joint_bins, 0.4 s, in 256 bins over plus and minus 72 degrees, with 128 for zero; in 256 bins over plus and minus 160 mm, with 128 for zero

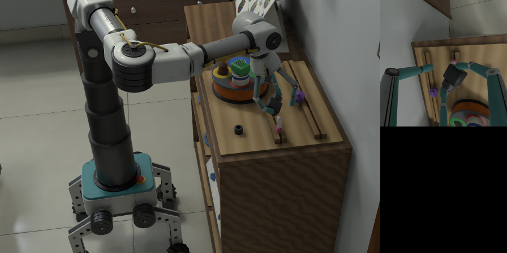R joints 63 78 -67 100 -102 67 59, 545 -413 151, 35 3 -94, -75 61 -26, 60, tips 0 -33 199, 33 18 200, -33 19 200. Torso joints 448. Base. Camera 112 -1674 1174, 9 76 -64, 99 -16 -5

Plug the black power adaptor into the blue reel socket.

121 124 124 121 131 132 142 64 128 128 128 125 127 127 131 127 127 128 128 128 128
